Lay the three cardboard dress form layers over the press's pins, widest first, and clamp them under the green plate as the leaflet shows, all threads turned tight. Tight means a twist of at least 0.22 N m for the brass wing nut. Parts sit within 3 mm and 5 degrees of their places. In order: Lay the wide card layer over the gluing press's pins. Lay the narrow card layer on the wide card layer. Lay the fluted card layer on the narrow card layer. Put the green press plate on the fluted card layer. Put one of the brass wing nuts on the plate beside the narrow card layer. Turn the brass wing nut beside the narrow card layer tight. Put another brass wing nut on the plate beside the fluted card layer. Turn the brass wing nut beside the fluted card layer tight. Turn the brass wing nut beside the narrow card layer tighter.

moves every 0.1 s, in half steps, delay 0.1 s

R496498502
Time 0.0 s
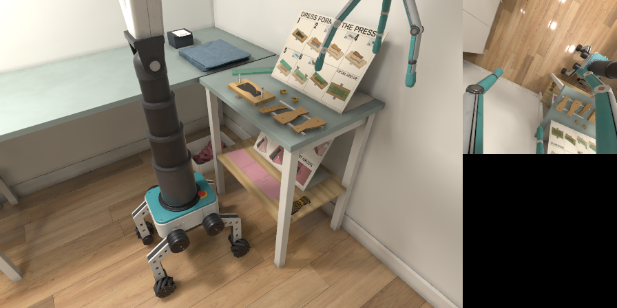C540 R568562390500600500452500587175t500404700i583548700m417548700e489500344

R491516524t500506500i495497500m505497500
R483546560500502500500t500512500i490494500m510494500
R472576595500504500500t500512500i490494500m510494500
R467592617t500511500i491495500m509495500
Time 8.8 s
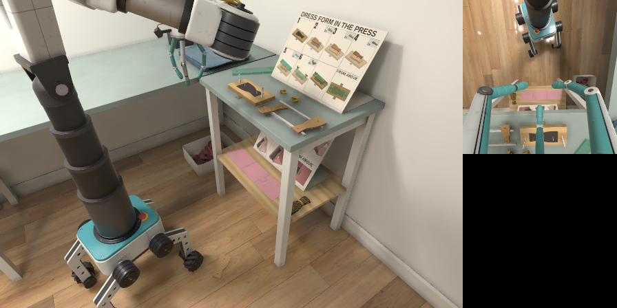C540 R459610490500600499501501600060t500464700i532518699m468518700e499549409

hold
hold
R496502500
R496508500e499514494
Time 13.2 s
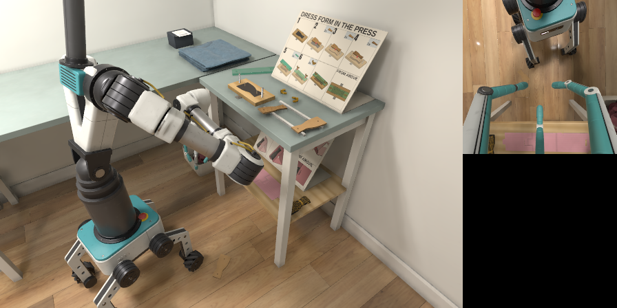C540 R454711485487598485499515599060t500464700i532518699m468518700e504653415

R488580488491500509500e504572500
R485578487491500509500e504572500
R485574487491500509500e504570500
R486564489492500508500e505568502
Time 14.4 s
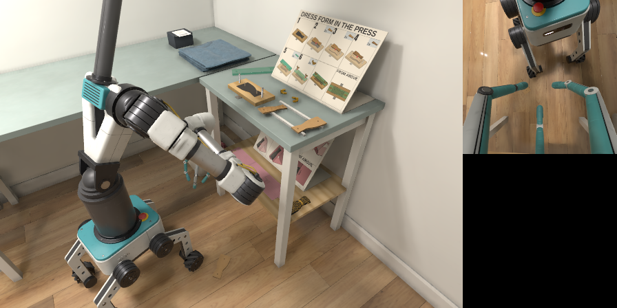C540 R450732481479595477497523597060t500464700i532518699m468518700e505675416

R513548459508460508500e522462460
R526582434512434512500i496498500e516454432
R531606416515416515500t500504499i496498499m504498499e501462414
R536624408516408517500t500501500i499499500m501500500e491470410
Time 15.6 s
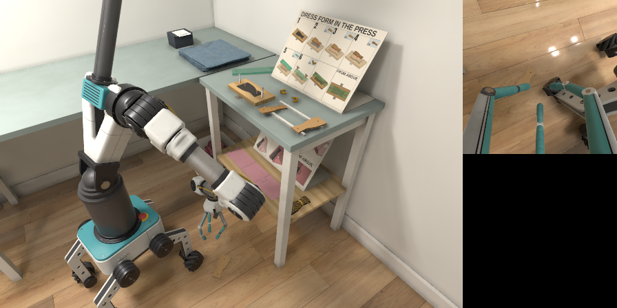C540 R466796443488596474402492518049t500469700i527516699m474516699e502669394

R520654445509446509500
R517658455508454508500
R512656464505464507500
R509636476503476503500
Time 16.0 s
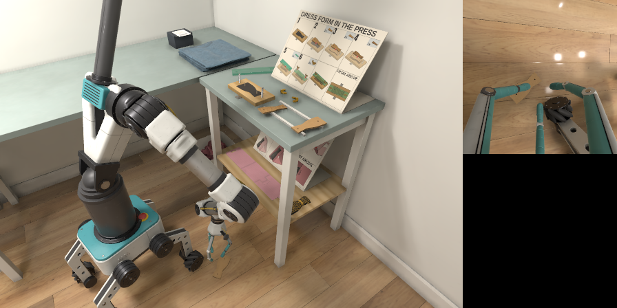C540 R469819436489596474401487493049t500469700i527516699m474516699e497678400

R506608484503486501500
R504566494
R500532496
hold
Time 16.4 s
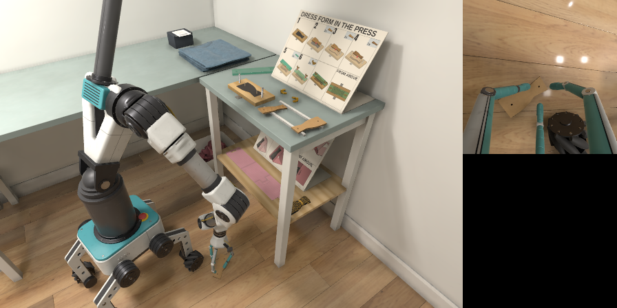C540 R469834434489596475402486487049t500469700i527516699m474516699e491686406

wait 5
R500498500
hold
hold
R501520502
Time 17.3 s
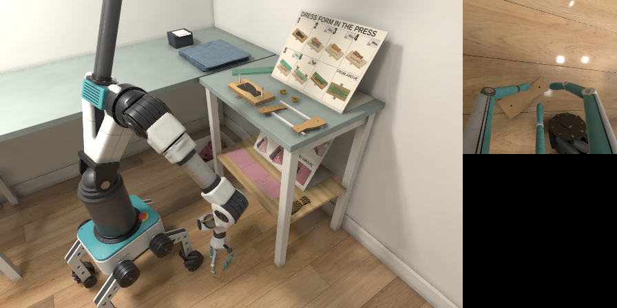C540 R469834434490596475402486487049t500469700i527516699m474516699e491686406

R500542504
R497550503500498500500
R498542501
R500528500
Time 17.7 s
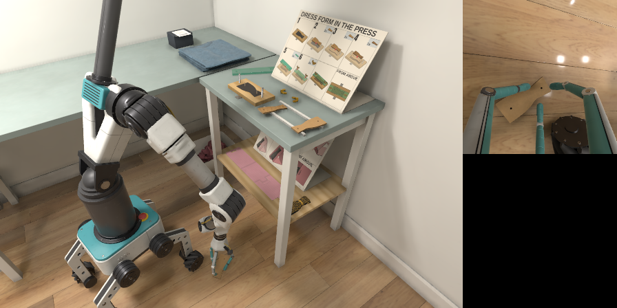C540 R469841435490596475402486487049t500469700i527516699m474516699e487690411

R500518500
hold
Rt500503500i498499500m502499500
Rt500508500i493496500m506496500
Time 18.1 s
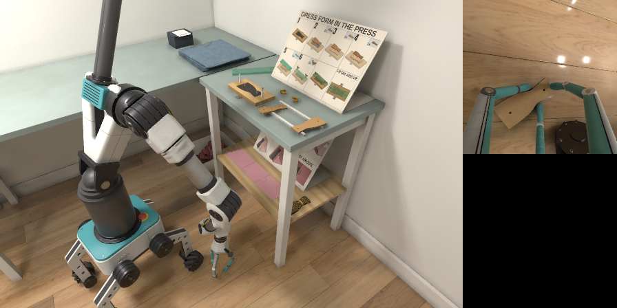C540 R470843435490596475402486486048t500470699i527516699m474516699e486692412

Rt500510500i490494500m509494500
Rt500505499i495497499m504497499
Rt500506498i494496498m507495498
hold
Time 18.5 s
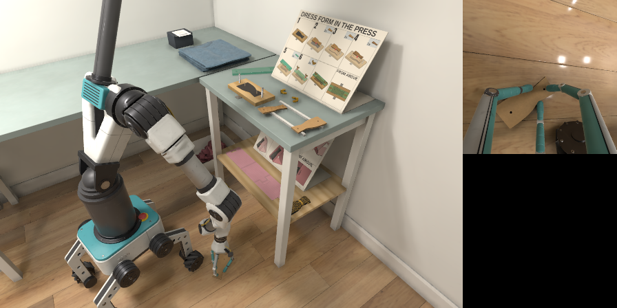C540 R470844435491596475402487486035t500475699i519511699m479513699e486692412

Rt500509499i494497499m508494498
R497492499t500508499m507493498
R497482499
R497470499m506494498
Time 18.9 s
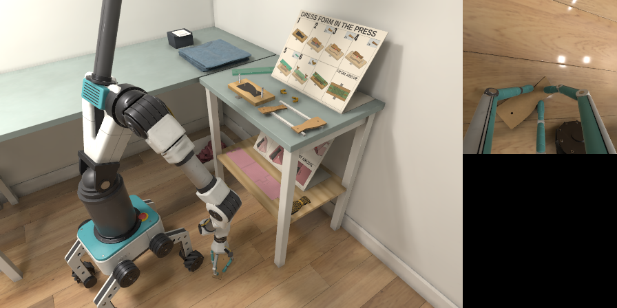C540 R470843435490596475402486486025t500480699i513508697m483512698e486691411

R500458500t500506499i499499500m506494499
R500438500
R500420500e544454465
R500402500t500503499i502501500m503495498e549442459
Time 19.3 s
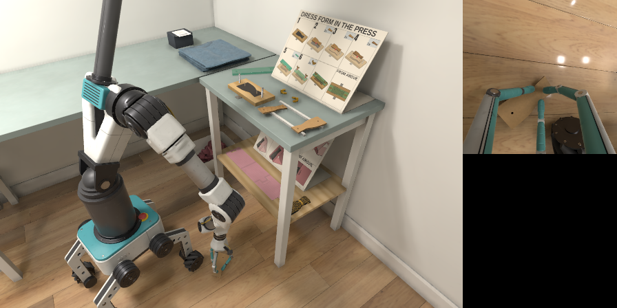C540 R469834435490596475402486486023t500481699i512507697m483513699e491686406

R500392500t500502500i503502501m502495499e549438457
R497398499e541442460
R500412500t500503499i501500500m503495499
R500444500t500505498i498499499m505495498
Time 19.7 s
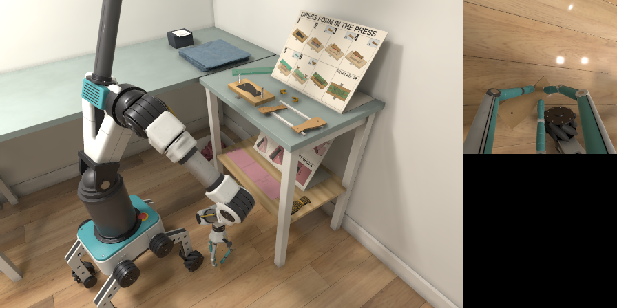C540 R470819435490596475402487486026t500480699i514508698m483512699e498676399

R500470500t500504499i499499500m504496499
Rt500502500i501501501m502496499
hold
Ri501501500
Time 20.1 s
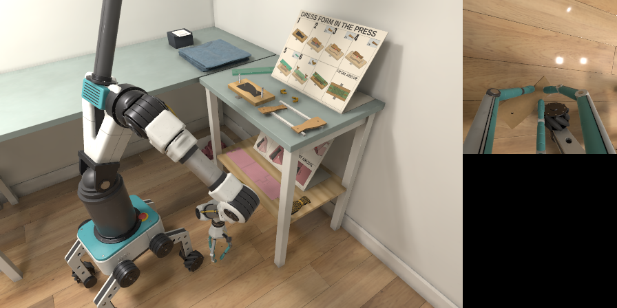C540 R470814435490596475402486486025t500480699i514508698m483512699e500674398

Rt500503499
R500496500
R501490502e495494498
R502478504501500497500e489486494
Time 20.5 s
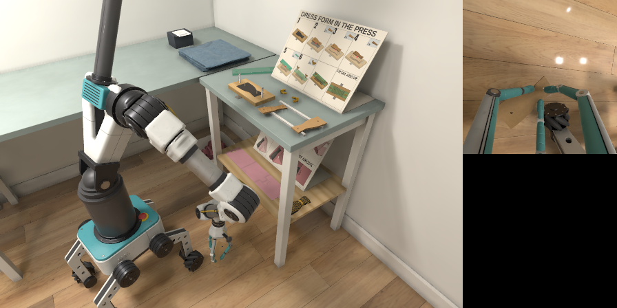C540 R470814435490596475402486486026t500480699i515509698m482512699e500674398

R502466505e485474491
R502456504e483464490
R503446503e483454490
R503438501502500499500e484446488
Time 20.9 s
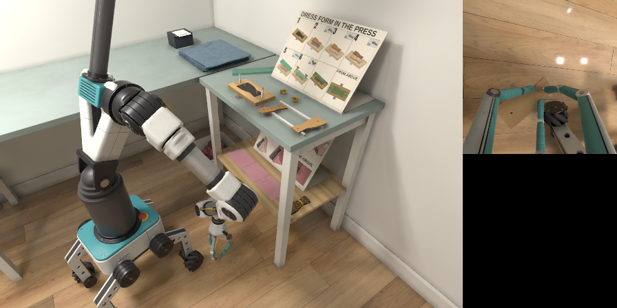C540 R471807436491596475402487486026t500480699i515509698m482512699e497668396

R502434504e486442489
R501436502e485444491
R500440500e484446494
R500442500e483448496
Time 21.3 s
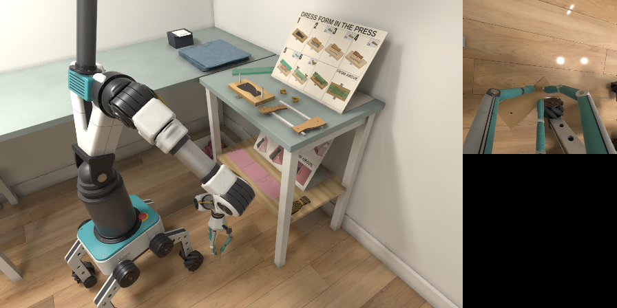C540 R471798436491597476402488486026t500480699i515509698m482512699e495658394

R497444499e483448496
R498442501e483448496
R498442501e485448496
R499444498e485448496
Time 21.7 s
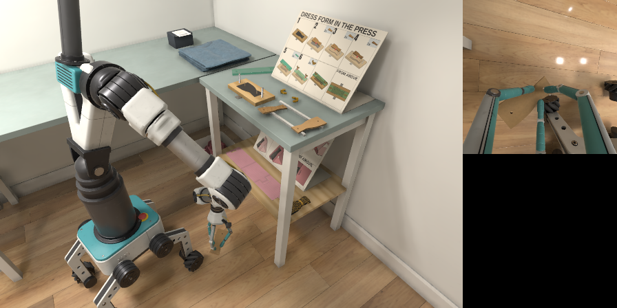C540 R471788436491597476402488486026t500480699i515509698m482512699e492649393

R499442498e485448496
R497444499e484448498
R497444499e484448498
R497442499e486448498
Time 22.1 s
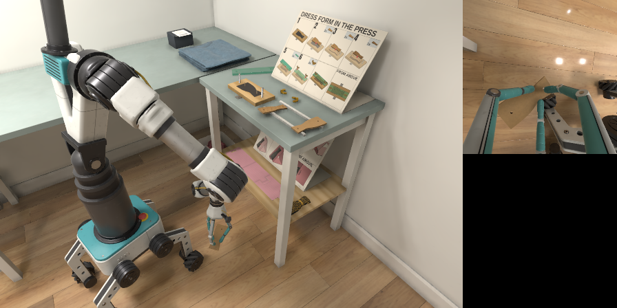C540 R471779436491597476402488486026t500480699i515509698m482512699e489640392

R497444499e486450498
R497444497e486450498
R497446497498500501500e486450498
R499448498e487450499
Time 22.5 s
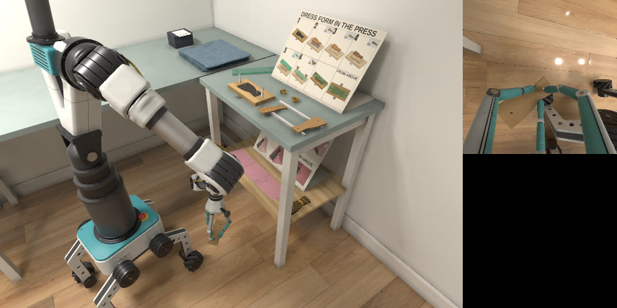C540 R471769436491597476402488486026t500480699i515509698m482512699e487631391

R497448499e487452499
R497446497e488450497
R495446498e488450497
R497446497e487450495
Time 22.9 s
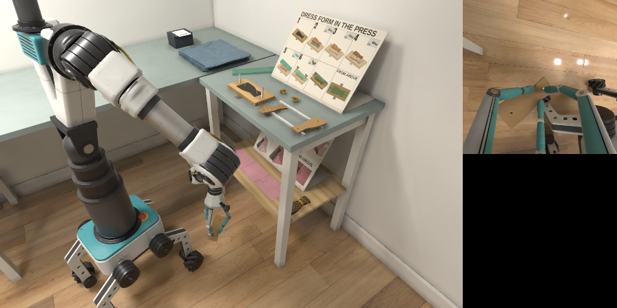C540 R470761436491597476402487486026t500480699i515509698m482512699e485623391

R497446499e488452497
R497448497e488452497
R497450499e486454498
R497454497498500501500e485456500
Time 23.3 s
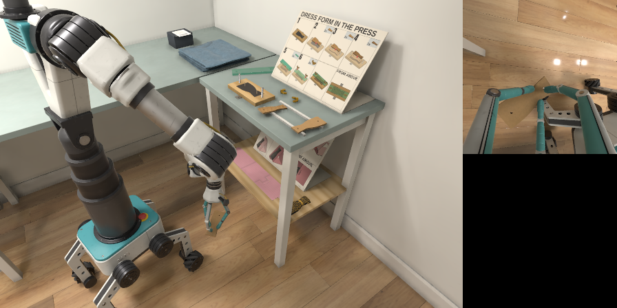C540 R470753435491597476402487486026t500480699i515509698m482512699e483615390

R497462497e483462501
R497472497e485474500
R497484499e490488498
Re494496496
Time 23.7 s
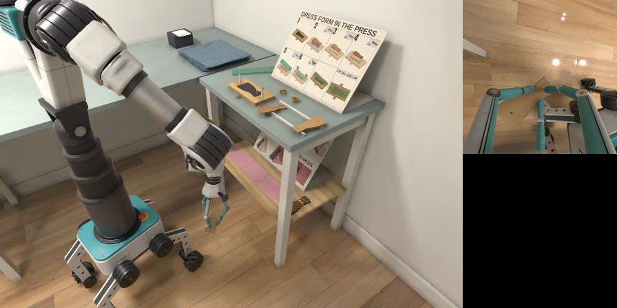C540 R470747435490596475402487486026t500480699i515509698m482512699e480610390

R497496499
hold
hold
R497470503
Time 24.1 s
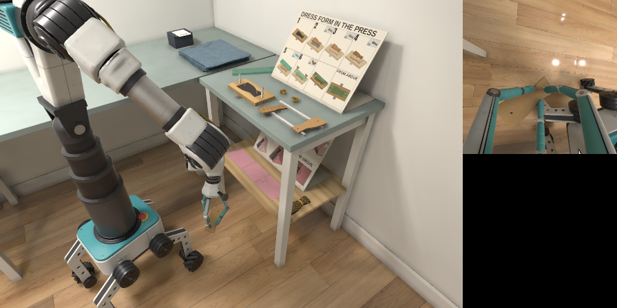C540 R470747435490596475402487486026t500480699i515509698m482512699e480610390

R496442506500498500500
R496404515502494499500
R493380523502488499500
R490366533502484499500
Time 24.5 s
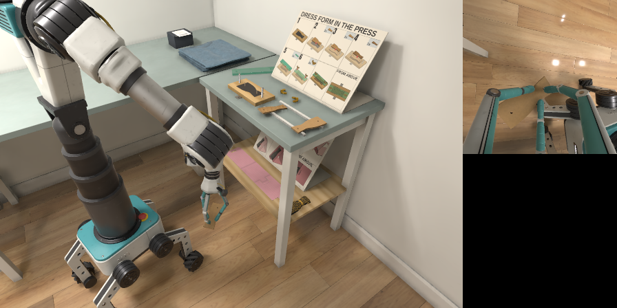C540 R469734437491597475402487483026t500480699i515509698m482512699e484604385

R489362540502482499500
R485364546500480500500t500503499i499499500m504496499
R486364552500476500500t500504498m505495498
R484366557500474500500t500505499i498498499
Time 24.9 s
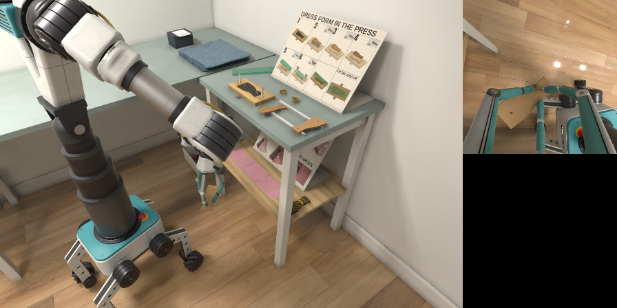C540 R468714443494597476404488474026t500480699i514508698m483512699e489596384

R483368560500472500500i497498499m506494498
R482370563500472500500t500505499
R480372568500470500500
R479374571500468500500e528476558
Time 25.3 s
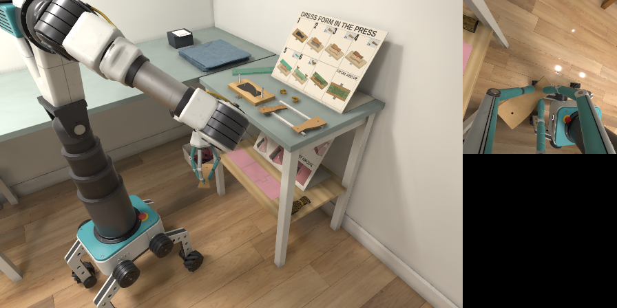C540 R465692453499597476410488459023t500480699i512506697m484513699e493592389

R478376573499466498500
R478376575499464498500t500504499i501501500m504494498
R477378578499464498500t500503499i502502501m503495499
R476380580497464499500t500502499i504502501m501496499e530452603
